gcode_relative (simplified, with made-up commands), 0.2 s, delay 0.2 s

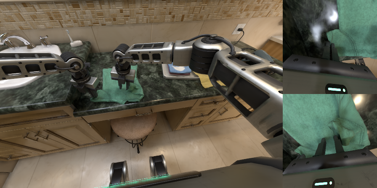R 514 33 28, 9 10 -99, -23 -96 -12, 27. L 485 194 20, 6 -2 -100, -35 -94 0, 3. Base. Head -8 50. Camera 116 -11 429, 64 -9 -77, -14 -99 0

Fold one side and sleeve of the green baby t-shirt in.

T1 G91 G1 X-1.3 Y6.9 Z0.1 A1.4 B0.1 C0.0 S27.0
T2 G91 G1 X0.0 Y0.0 Z0.0 A0.0 B0.0 C0.0 S1.4
